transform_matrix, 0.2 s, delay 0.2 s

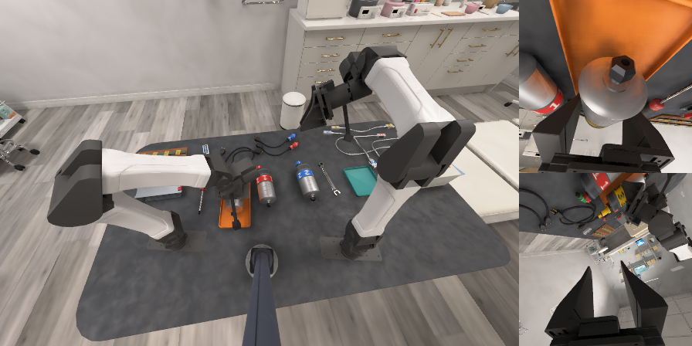R 370 -119 267, -2 88 -48, -94 14 30, 50. L 219 113 42, 50 5 -86, -9 100 1, 65. Camera -87 3 635, 58 3 -81, 5 -100 0
right matrix: -0.327 -0.945 -0.023 0.370 -0.463 0.139 0.876 -0.119 -0.824 0.297 -0.483 0.267; gripper: 0.050
left matrix: -0.862 -0.088 0.500 0.219 -0.071 0.996 0.054 0.113 -0.503 0.011 -0.864 0.042; gripper: 0.065

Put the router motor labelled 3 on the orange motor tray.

right matrix: -0.326 -0.945 -0.023 0.370 -0.463 0.138 0.876 -0.118 -0.824 0.296 -0.483 0.267
left matrix: -0.861 -0.093 0.500 0.218 -0.077 0.996 0.051 0.112 -0.502 0.005 -0.865 0.030; gripper: 0.055
